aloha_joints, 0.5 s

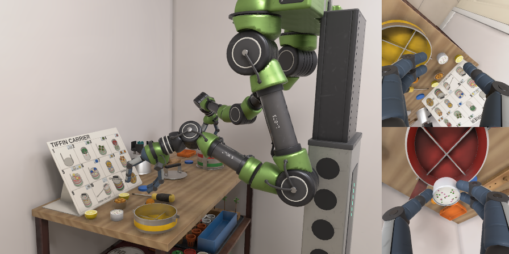R joints 25 46 57 -41 -96 -87, 654 -573 983, 15 -9 -99, 52 85 0, 39, tips 0 -28 145, 12 25 146, -12 30 146. L joints 4 -28 142 -35 -55 -131, 418 310 993, 47 14 -87, 62 65 44, 59, tips 0 39 145, 12 -38 147, -12 -38 146. Torso joints 660. Base. Camera -274 1107 1342, 52 -84 -15, -85 -53 2
[0.070, -0.485, 2.470, -0.615, -0.958, -2.288, 0.47, 0.000, 0.039, 0.145, 0.012, -0.038, 0.147, -0.012, -0.038, 0.146, 0.440, 0.795, 0.998, -0.714, -1.678, -1.518, 0.31, 0.000, -0.028, 0.145, 0.012, 0.025, 0.146, -0.012, 0.030, 0.146, 0.660, 0.000, 0.000, 0.000]

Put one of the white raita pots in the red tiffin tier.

[0.070, -0.485, 2.470, -0.615, -0.958, -2.288, 0.47, 0.000, 0.039, 0.145, 0.012, -0.038, 0.147, -0.012, -0.038, 0.146, 0.438, 0.786, 0.961, -0.711, -1.649, -1.486, 0.19, 0.000, -0.021, 0.143, 0.012, 0.022, 0.145, -0.012, 0.021, 0.145, 0.660, 0.000, 0.000, 0.000]
